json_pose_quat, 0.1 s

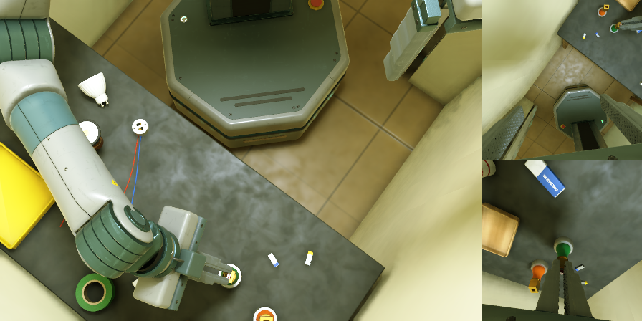R 684 -157 82, 20 42 -88, -91 42 0, 7. L 506 128 431, 0 0 -100, 0 -100 0, 128. Camera 696 -119 944, -21 2 -98, 13 99 -1
{"right": {"position": [0.684, -0.157, 0.082], "rotation": [0.204, -0.521, 0.819, 0.127], "gripper": 0.007}, "left": {"position": [0.506, 0.128, 0.431], "rotation": [0.000, -1.000, -0.001, 0.001], "gripper": 0.128}}

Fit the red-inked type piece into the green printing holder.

{"right": {"position": [0.684, -0.157, 0.081], "gripper": 0.025}, "left": {"rotation": [0.000, -1.000, -0.001, 0.000]}}
